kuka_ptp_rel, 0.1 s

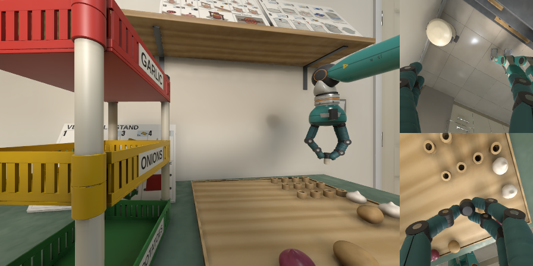R joints 105 117 -100 87 -75 86 -47, 325 -636 1025, 0 -2 -100, -81 -59 1, 11, tips 0 -16 144, 12 16 146, -12 9 145. L joints 99 134 -74 115 -66 101 -84, 234 522 1116, 0 0 -100, 0 -100 0, 126, tips 0 75 145, 12 -74 147, -12 -74 147. Torso joints 467. Base. Head -36 0. Camera 180 -53 1089, 81 -59 0, -59 -81 0

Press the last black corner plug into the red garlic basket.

R: PTP_REL {A1 0.98, A2 0.33, A3 3.16, A4 3.76, A5 0.18, A6 3.01, A7 6.57}
R: GRIP(0.0)
